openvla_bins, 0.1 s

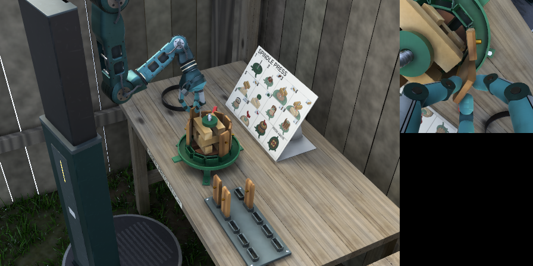R -22 -96 1869, 4 80 59, -69 -41 60, 16, tips 0 -15 153, 15 9 154, -15 9 154. Base. Camera 1302, 1 -78 -63

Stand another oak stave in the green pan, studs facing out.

128 130 129 128 128 128 2 128 128 128 128 128 128 128 128 128 128 128 128
